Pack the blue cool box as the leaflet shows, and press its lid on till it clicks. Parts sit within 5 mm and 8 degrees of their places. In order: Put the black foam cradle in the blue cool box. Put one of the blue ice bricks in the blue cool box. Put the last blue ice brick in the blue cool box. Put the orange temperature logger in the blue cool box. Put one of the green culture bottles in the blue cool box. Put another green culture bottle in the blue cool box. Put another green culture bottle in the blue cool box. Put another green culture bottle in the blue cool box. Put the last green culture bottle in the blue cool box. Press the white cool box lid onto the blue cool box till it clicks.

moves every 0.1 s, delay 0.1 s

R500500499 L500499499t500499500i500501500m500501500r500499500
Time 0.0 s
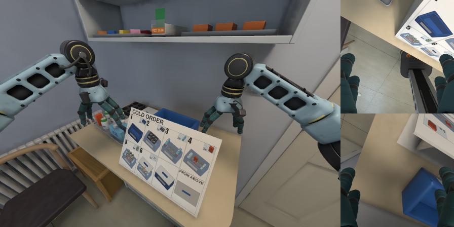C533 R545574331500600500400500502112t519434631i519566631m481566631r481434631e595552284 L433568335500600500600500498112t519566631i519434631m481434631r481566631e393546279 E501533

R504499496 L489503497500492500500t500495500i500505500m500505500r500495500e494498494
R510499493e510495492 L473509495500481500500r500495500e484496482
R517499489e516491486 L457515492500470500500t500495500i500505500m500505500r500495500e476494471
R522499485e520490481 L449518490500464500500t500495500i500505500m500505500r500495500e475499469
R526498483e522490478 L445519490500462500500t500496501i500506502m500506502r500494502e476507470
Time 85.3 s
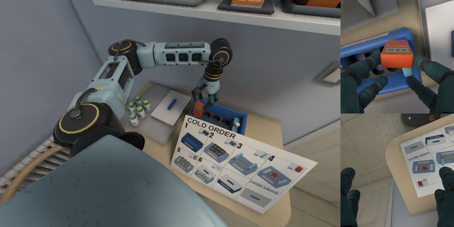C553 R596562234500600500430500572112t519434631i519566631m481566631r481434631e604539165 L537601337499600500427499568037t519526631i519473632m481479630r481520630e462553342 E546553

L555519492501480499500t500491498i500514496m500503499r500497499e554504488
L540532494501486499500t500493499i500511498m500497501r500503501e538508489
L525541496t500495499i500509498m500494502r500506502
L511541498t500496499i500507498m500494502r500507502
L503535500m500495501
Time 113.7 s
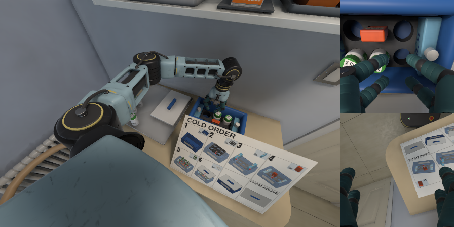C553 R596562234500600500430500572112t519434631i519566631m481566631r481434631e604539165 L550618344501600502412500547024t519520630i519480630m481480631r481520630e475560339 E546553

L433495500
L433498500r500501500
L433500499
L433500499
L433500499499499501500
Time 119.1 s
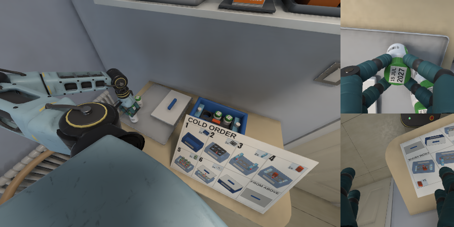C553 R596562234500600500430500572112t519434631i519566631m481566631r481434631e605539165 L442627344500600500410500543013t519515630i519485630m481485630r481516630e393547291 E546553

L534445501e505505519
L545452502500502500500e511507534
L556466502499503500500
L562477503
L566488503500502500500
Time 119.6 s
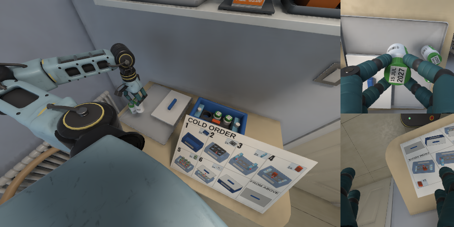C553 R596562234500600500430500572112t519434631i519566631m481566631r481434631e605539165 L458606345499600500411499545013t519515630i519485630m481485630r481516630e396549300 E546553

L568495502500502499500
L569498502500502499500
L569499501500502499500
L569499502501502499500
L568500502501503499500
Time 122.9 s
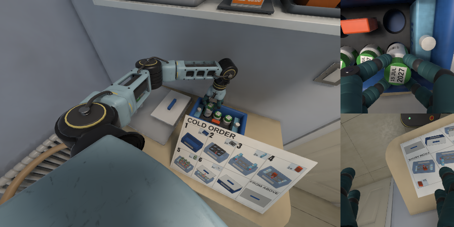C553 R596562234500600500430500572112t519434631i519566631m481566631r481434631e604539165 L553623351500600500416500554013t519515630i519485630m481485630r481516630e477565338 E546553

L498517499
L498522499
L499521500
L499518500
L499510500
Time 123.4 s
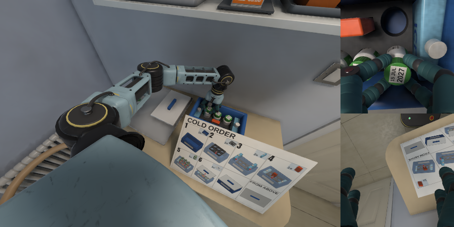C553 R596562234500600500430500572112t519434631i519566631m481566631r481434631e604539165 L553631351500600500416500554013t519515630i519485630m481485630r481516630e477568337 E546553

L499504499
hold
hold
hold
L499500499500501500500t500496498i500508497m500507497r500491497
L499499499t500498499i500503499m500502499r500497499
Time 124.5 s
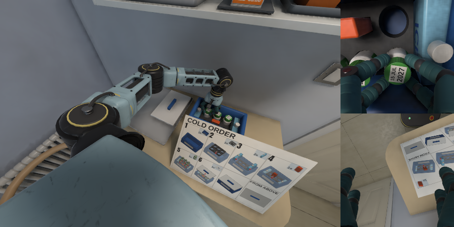C553 R596562234500600500430500572112t519434631i519566631m481566631r481434631e604539165 L553633351500600500416500555020t519518630i519482631m481482630r481519631e477569337 E546553

L474461507500511500500i500498500m500499500
L460465510500518500500t500501500i500498500m500498500r500501500
L448471514500523500500t500502501
L440482516499526501500i500498501m500498501r500501501
L436489517499527501500
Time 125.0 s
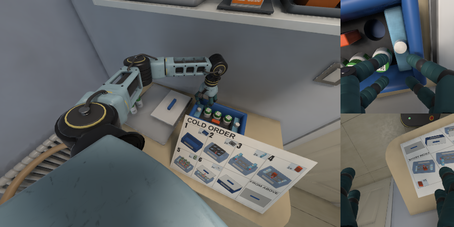C553 R596562234500600500430500572112t519434631i519566631m481566631r481434631e604539165 L540619354501600501428500569024t519520630i519480631m481480630r481520631e464563341 E546553

L435495517499527501500i500499500r500501500
L434498517500527501500
L434500517500527501500
L434500517500527501500
L435500517499527501500
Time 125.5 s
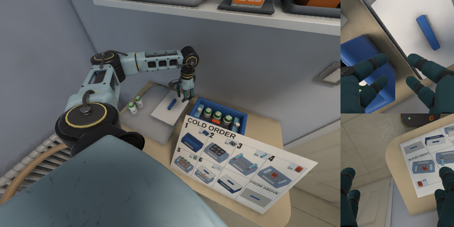C553 R596562234500600500430500572112t519434631i519566631m481566631r481434631e604539165 L513616361501600501461500592026t519521631i519479631m481478631r481521631e439560338 E546553

L435500517499527501500
L435500517500527501500
L435499517500527500500
L435499517500527501500
L435499517500527501500
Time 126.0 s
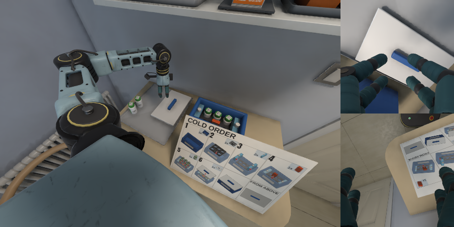C553 R596562234500600500430500572112t519434631i519566631m481566631r481434631e604539165 L485616369501600500502500600026t519521631i519479631m481478631r481521631e419555329 E546553

L436500516500527501500
L436502516500527501500e477494479
L437505516500527500500e481496480
L440509515500525500500e486499485
L450516512500520500500
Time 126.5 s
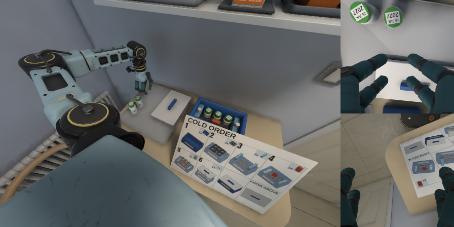C553 R596562234500600500430500572112t519434631i519566631m481566631r481434631e605539165 L456617377501600499542500591026t519521631i519479631m481478631r481521631e408552319 E546553

L464520509501513501500
L480515505501507501500
L491507501
L498501499
hold
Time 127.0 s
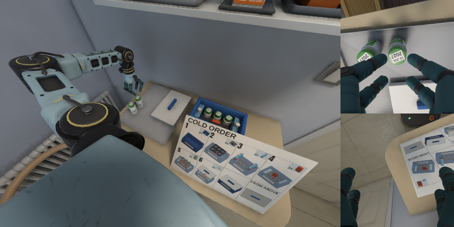C553 R596562234500600500430500572112t519434631i519566631m481566631r481434631e605539165 L442624381500600499559501581026t519521631i519479631m481478631r481521631e406551316 E546553

hold
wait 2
L501499498
hold
L501499498
hold
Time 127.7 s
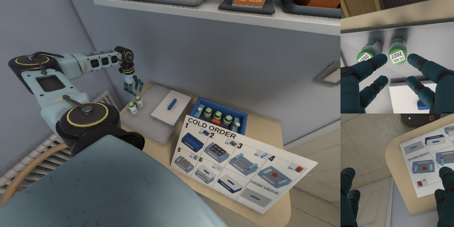C553 R596562234500600500430500572112t519434631i519566631m481566631r481434631e605539165 L442624381500600499559500581026t519521631i519479631m481478631r481521631e406551316 E546553

hold
L500512498t500503500i500497500m500497500r500503500
L500524498501499500500
L500532499
L500530499
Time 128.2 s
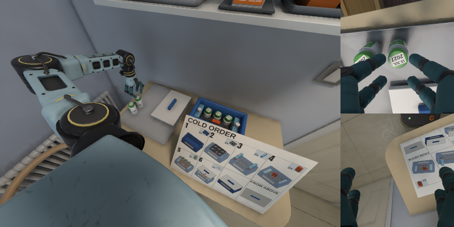C553 R596562234500600500430500572112t519434631i519566631m481566631r481434631e605539165 L442629381500600500558500581031t519524631i519476631m481476631r481524631e406552317 E546553

L500525499
L500518498
L500510498
hold
hold
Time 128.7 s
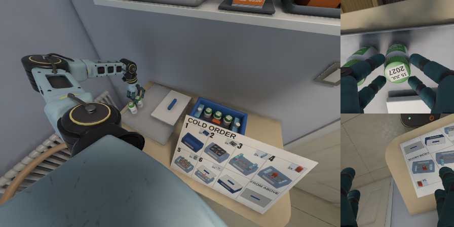C553 R596562234500600500430500572112t519434631i519566631m481566631r481434631e605539165 L442638381500600500558500581032t519524631i519476631m481475631r481524631e408553319 E546553

hold
Lt500494500i500506500m500507500r500495500
Lt500488500i500512500m500512500r500489500
Lr500489500
Lt500497499i500505499m500506498r500495499
Lt499496498i500507497m500509496r500493497
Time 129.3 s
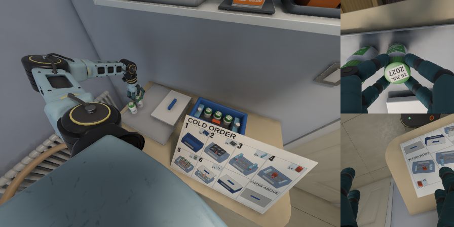C553 R596562234500600500430500572112t519434631i519566631m481566631r481434631e605539165 L442638381500600500558500581016t519516631i519483631m481483632r481517631e408553319 E546553

Lt499494497i500510496m500512495r500491496
L500498499i500508497m500510496
L500489499t500496498i500505498m500507497r500494498
L500478499
L500462499
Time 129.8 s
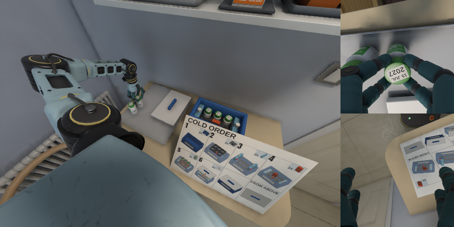C553 R596562234500600500430500572112t519434631i519566631m481566631r481434631e605539165 L442637381500600500558500581014t519515630i519485630m481484631r481516630e408553318 E546553

L501448498
L504438496i500507498m500509497r500493498
L511435494500503500500t500495499i500508497m500510497r500491497
L523442488499509500500t500494498i500510496m500511496r500490496e499500499
L536452483499515500500i500509496e504505506
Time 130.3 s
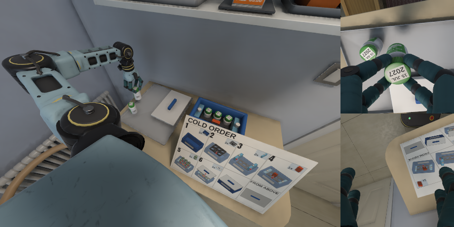C553 R596562234500600500430500572112t519434631i519566631m481566631r481434631e605539165 L444616380500600501559499581014t519516630i519485630m481485631r481516630e405550314 E546553

L549469477499519500500e509505511
L557483473500521500500
L562493471499522500500
L564497470499522500500
L564499469499522500500
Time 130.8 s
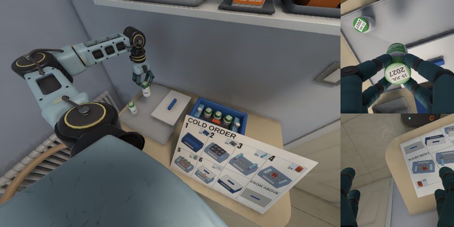C553 R596562234500600500430500572112t519434631i519566631m481566631r481434631e605539165 L464603371500600501578500563013t519515630i519485630m481485630r481516630e408551319 E546553

L564499469500522500500
L564500469500522499500
L564499469500522499500
L564499469499522499500
L563499469499522499500e548507525
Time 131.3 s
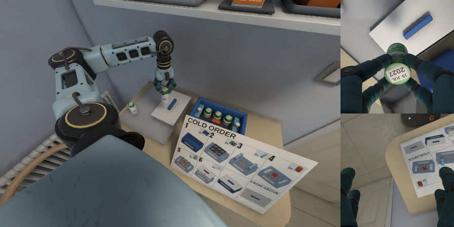C553 R596562234500600500430500572112t519434631i519566631m481566631r481434631e604539165 L492603358499600501594500533013t519515630i519486630m481485630r481516630e421555330 E546553

L563500470500522499500e553506522
L563499470500522499500e558503519
L563499470500522499500
L563499470500522499500
L563499470500521499500
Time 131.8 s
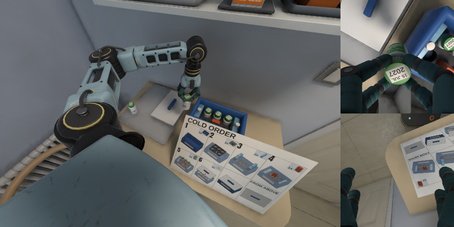C553 R596562234500600500430500572112t519434631i519566631m481566631r481434631e604539165 L520602346499600500600501500013t519515630i519486630m481485630r481516630e445557340 E546553

L563499470500521499500
L563499470500522499500
L563500470500522499500
L562500470500522499500
L560501471501521499500
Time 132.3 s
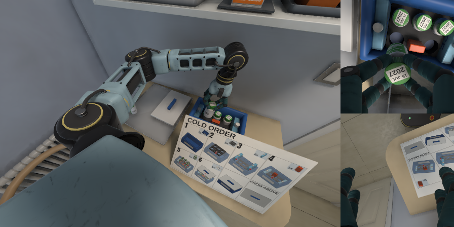C553 R596562234500600500430500572112t519434631i519566631m481566631r481434631e604539165 L548602333499600499595501468013t519515630i519486630m481485630r481516630e473558340 E546553

L551507476501517498500
L540516481501512498500
L523530489500507498500
L510541495
L502543500
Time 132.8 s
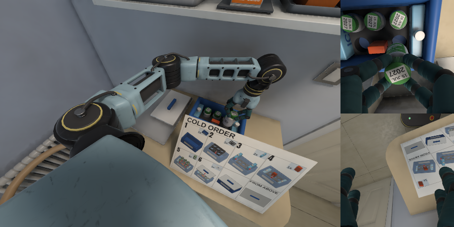C553 R596562234500600500430500572112t519434631i519566631m481566631r481434631e603539165 L569608323499600500584501446013t519515630i519486630m481485630r481516630e494559332 E546553

L499538501
L498524501
hold
L498503500
hold
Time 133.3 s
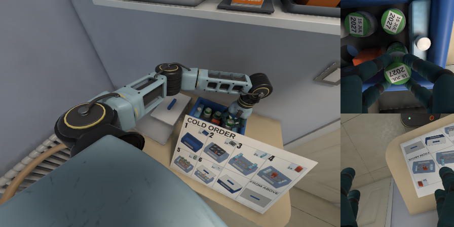C553 R596562234500600500430500572112t519434631i519566631m481566631r481434631e604539165 L571622323500600500584500445013t519515630i519486630m481485630r481516630e494565331 E546553

hold
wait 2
L498499501
L497499501
L497499501
hold
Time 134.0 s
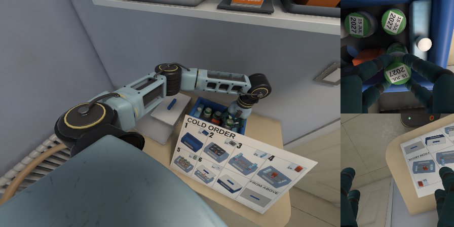C553 R596562234500600500430500572112t519434631i519566631m481566631r481434631e604539165 L570622323500600500584500446013t519515630i519486630m481485630r481516630e494565331 E546553

hold
Lt499495498i501508497r501489496
hold
L499501500
L498505499
L498508499
L498510499
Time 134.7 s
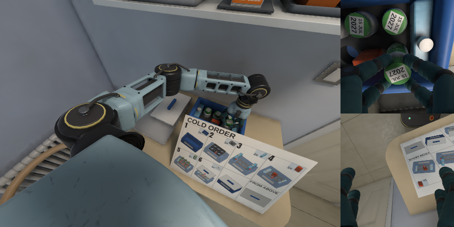C553 R596562234500600500430500572112t519434631i519566631m481566631r481434631e604539165 L570623323500600500584500446013t519515630i519485630m481485630r481516630e493566331 E546553

L498513500
L498519499
L498522499
L499521500
L499514500
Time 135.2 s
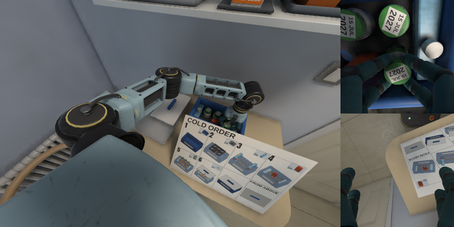C553 R596562234500600500430500572112t519434631i519566631m481566631r481434631e604539165 L570631323500600500584500445013t519515630i519485630m481485630r481516630e493569330 E546553

L498508500
hold
hold
hold
hold
L499500500t500497500i500504499m500506498r500494498
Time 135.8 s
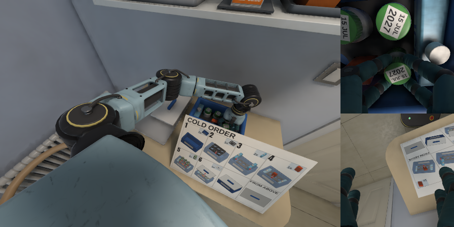C553 R596562234500600500430500572112t519434631i519566631m481566631r481434631e604539165 L570634323500600500584500446013t519515630i519486630m481485630r481515630e494570330 E546553

L499499500t500499500i500501500m500501500r500499500
Lt500502500i500498500m500498500r500502500
L499498500t500504500i500497500m500497500r500503500
L499490500t500503500
L498479500r500502500
L495467501
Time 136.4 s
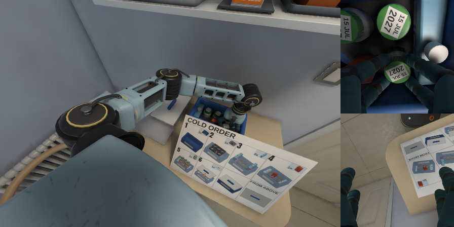C553 R596562234500600500430500572112t519434631i519566631m481566631r481434631e604539165 L570632323500600500584500445020t519518630i519482630m481482631r481519630e494570330 E546553

L488461503i500499500m500498500
L474463508500499501500t500502500i500498500r500501500
L459471512m500498500r500502500
L446482517500498501500t499502501i500498501r500502501
L439491520i500498501
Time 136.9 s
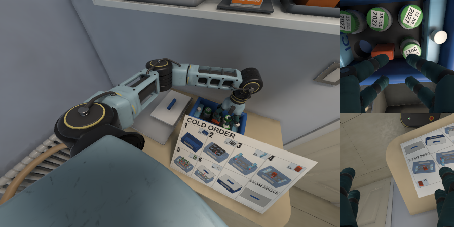C553 R596562234500600500430500572112t519434631i519566631m481566631r481434631e604539165 L561617326500600500584500446023t519520630i519480630m481480631r481520630e486564335 E546553

L436497520499498501500m500499501
L436499520499498501500t500501500m500499500
L435500520
L435500520500498501500
L435500520
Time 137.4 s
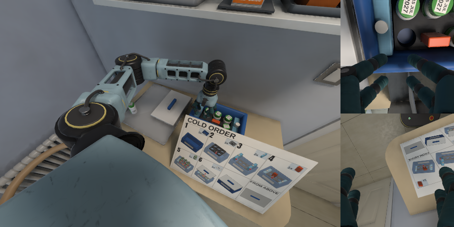C553 R596562234500600500430500572112t519434631i519566631m481566631r481434631e604539165 L534616335501600500586499448027t518522631i519479631m481479631r481522631e460563341 E546553

L435500520499498502500
L436500520499498502500
L436501520
L436500520500498501500
L435500520500498501500
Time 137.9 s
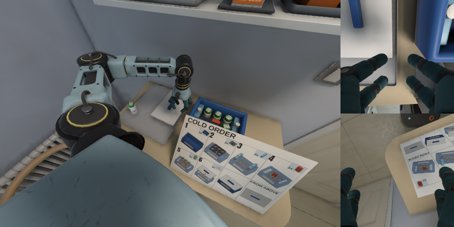C553 R596562234500600500430500572112t519434631i519566631m481566631r481434631e604539165 L506616344500600500587500451027t519522631i519479631m481479631r481522631e433559336 E546553

L435500520500498501500
L436500519500498501500
L437499519
L437499519500498501500
L437499519e470491466
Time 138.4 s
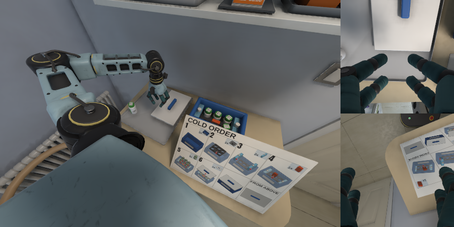C553 R596562234500600500430500572112t519434631i519566631m481566631r481434631e604539165 L479616353500600500588500453027t519522631i519479631m481479631r481522631e411552322 E546553

L436500519500498501500e476491468
L437500519e480492470
L437502519500498501500e484493474
L438505519
L442509518500498501500
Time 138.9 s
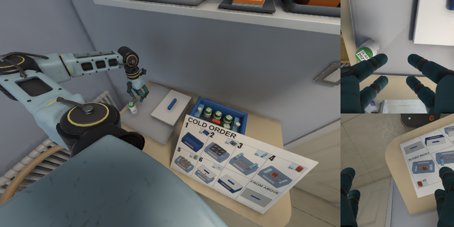C553 R596562234500600500430500572112t519434631i519566631m481566631r481434631e605539165 L451616362500600499590500456027t519522631i519479631m481479631r481522631e400548308 E546553

L452516514
L465520510501499501500
L480516505
L491508502
hold
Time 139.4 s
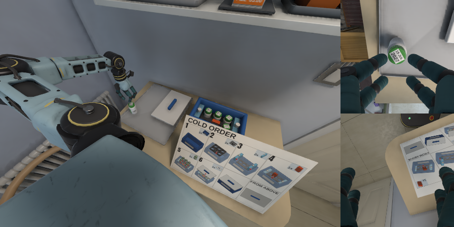C553 R596562234500600500430500572112t519434631i519566631m481566631r481434631e605539165 L434624367500600499590500457027t519522631i519479631m481479631r481522631e398547303 E546553

hold
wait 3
L501499497
hold
hold
hold
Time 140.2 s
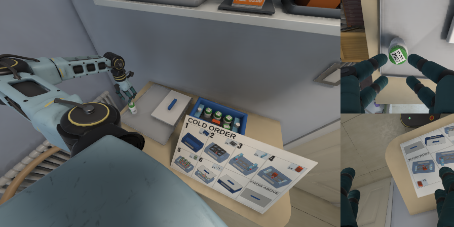C553 R596562234500600500430500572112t519434631i519566631m481566631r481434631e605539165 L434624367499600500590501457027t519522631i519479631m481479631r481522631e398547303 E546553

hold
L501512499500500499500t500503500i500497500m500497500r500503500
L501524500
L501531500i500497500
L500530500e503507507
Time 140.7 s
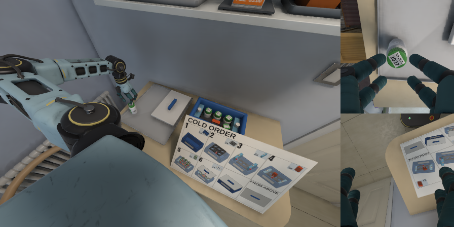C553 R596562234500600500430500572112t519434631i519566631m481566631r481434631e605539165 L434629367500600500590500457031t518524631i519477631m481476631r481524631e399547304 E546553

L500524499
L500518498
L500510498
hold
hold
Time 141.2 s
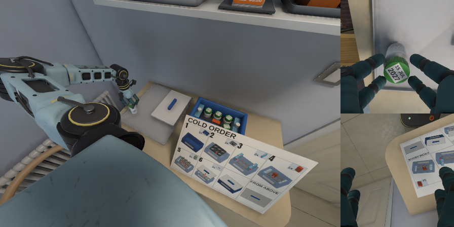C553 R596562234500600500430500572112t519434631i519566631m481566631r481434631e605539165 L434638367500600500590500457033t518525631i519475631m481476631r481524631e400549307 E546553

hold
Lt500494500i500506500m500505500r500493500
Lt500488500i500512500m500512500r500488500
Lt500489500
Lt500497499i500506498m500505499r500494498
Lt500497498i500508496m500508497r500491496
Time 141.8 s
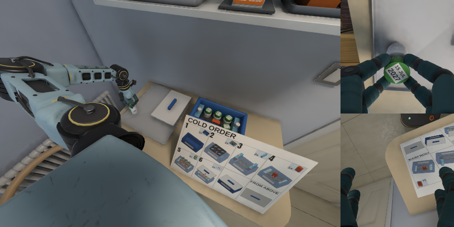C553 R596562234500600500430500572112t519434631i519566631m481566631r481434631e605539165 L435638367500600500590500457016t519516632i519483632m481483632r481516632e400549308 E546553

Lt500494496i500512494m500512494r500488494
L499498499t500494497i500510495m500511495
L499490499i500509497m500510496
L500478499i500509497r500489496
L500462499
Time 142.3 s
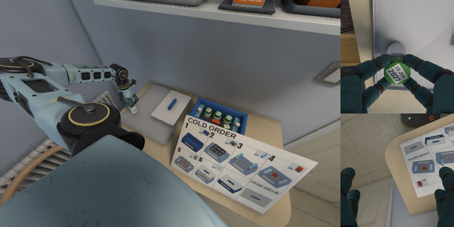C553 R596562234500600500430500572112t519434631i519566631m481566631r481434631e605539165 L434636367500600500590500457014t519515630i519485630m481484630r481515630e400549307 E546553

L501448498
R500500498 L505439497
L511436495e496497491
L524442492499499500500e500501500
L537452489
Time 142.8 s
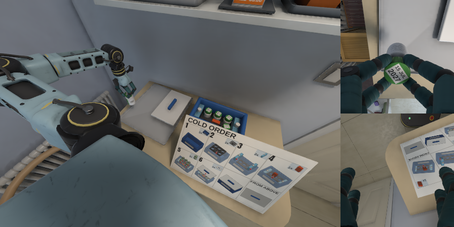C553 R596562234500600500430500572112t519434631i519566631m481566631r481434631e605539165 L437613366500600501590500457014t519515630i519485630m481484630r481515630e397546302 E546553

L551469485
L560483483
L566493481
L567497480500499499500
L567499479
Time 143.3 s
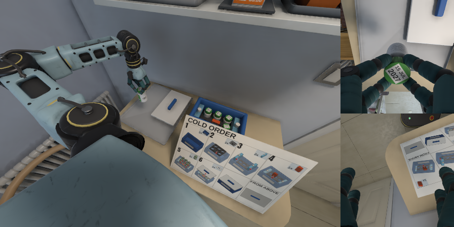C553 R596562234500600500430500572112t519434631i519566631m481566631r481434631e605539165 L461602360499600500591500458014t519515630i519485630m481484630r481515630e401547309 E546553

L567500479500499499500
L567499480500499499500
L567499480
L567499480
L567500480500499499500e553514534
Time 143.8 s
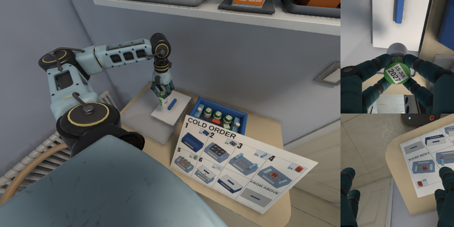C553 R596562234500600500430500572112t519434631i519566631m481566631r481434631e604539165 L490602352500600500591500459014t519515630i519485630m481484630r481515630e416553326 E546553

L566499479
L566499480
L566499479
L567499480
L566499480500499499500
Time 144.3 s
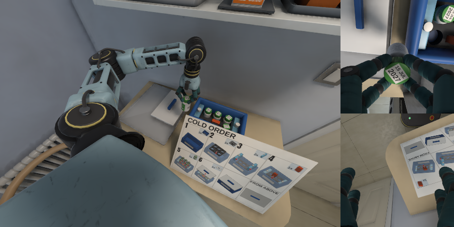C553 R596562234500600500430500572112t519434631i519566631m481566631r481434631e604539165 L520602344500600500592500460014t519515630i519485630m481484630r481515630e441559339 E546553

L564501481
L554507484
L542517487
L524531492
L510542497
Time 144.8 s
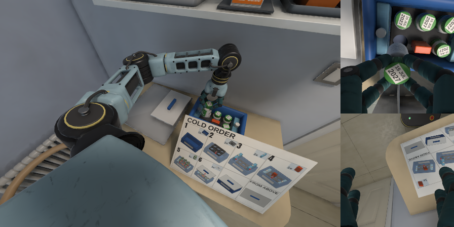C553 R596562234500600500430500572112t519434631i519566631m481566631r481434631e604539165 L544606337499600499592500461014t519515630i519485630m481484630r481515630e467562341 E546553

L501544500
L498538500
L498524500
L498511500
hold
